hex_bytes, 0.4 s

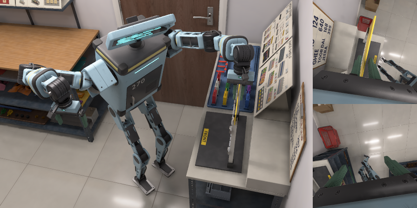R -470 1013 942, -1 100 0, -98 -1 21, 110. L 269 1029 1050, -8 96 -28, -97 -1 26, 20. Base. Camera 1448, -7 70 71, 100 10 0

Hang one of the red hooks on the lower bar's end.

8008008008008008000008047FF7AB800800800D1A800800800
